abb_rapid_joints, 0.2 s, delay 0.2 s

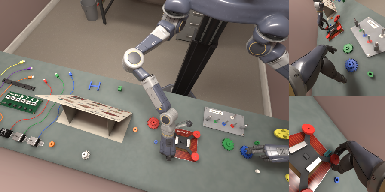R joints 19 80 -112 69 56 -37 49, 612 -38 47, 2 -1 -100, 92 39 1, 35, tips 16 19 125, 24 69 125, 6 69 125, -10 43 56, -22 41 51. L joints 67 72 -81 59 107 -87 -89, 484 400 113, 0 0 -100, -22 97 0, 96, tips 15 13 123, 24 -106 124, 6 -106 125, -10 -40 66, -21 -39 59. Torso joints 621. Base. Camera 789 -143 921, -45 -12 -88, -32 95 3
T_ROB_R: MoveAbsJ [19.0,79.6,-111.7,68.8,56.1,-36.5,49.4], vmax, fine, tool0;
T_ROB_R: g_MoveTo 35.0;
T_ROB_R: Set_thumb [15.6,19.1,124.5];
T_ROB_R: Set_index [23.8,69.0,125.3];
T_ROB_R: Set_middle [6.4,69.3,125.0];
T_ROB_R: Set_ring [-9.9,43.0,56.0];
T_ROB_R: Set_little [-21.9,41.5,51.0];
T_ROB_L: MoveAbsJ [67.4,71.7,-80.5,58.5,106.6,-86.7,-88.8], vmax, fine, tool0;
T_ROB_L: g_MoveTo 96.0;
T_ROB_L: Set_thumb [15.2,12.6,122.8];
T_ROB_L: Set_index [23.6,-106.0,124.1];
T_ROB_L: Set_middle [6.3,-106.3,125.4];
T_ROB_L: Set_ring [-9.8,-40.3,65.8];
T_ROB_L: Set_little [-21.3,-38.9,59.5];
Set_torso [621.4];
Set_base [0.0,0.0,0.0];

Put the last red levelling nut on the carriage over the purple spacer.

T_ROB_R: MoveAbsJ [19.0,79.6,-111.6,68.8,55.9,-36.5,49.5], vmax, fine, tool0;
T_ROB_R: g_MoveTo 37.7;
T_ROB_R: Set_thumb [15.7,17.2,124.6];
T_ROB_R: Set_index [23.9,70.9,125.5];
T_ROB_R: Set_middle [6.5,71.1,125.4];
T_ROB_R: Set_ring [-10.2,42.4,55.8];
T_ROB_R: Set_little [-21.2,40.6,51.7];
T_ROB_L: g_MoveTo 68.6;
T_ROB_L: Set_thumb [15.3,-6.8,124.6];
T_ROB_L: Set_index [23.5,-86.6,125.7];
T_ROB_L: Set_middle [6.3,-90.2,125.4];
T_ROB_L: Set_ring [-9.9,-40.4,65.7];
T_ROB_L: Set_little [-20.7,-39.0,59.0];
Set_base [0.0,-0.1,0.0];
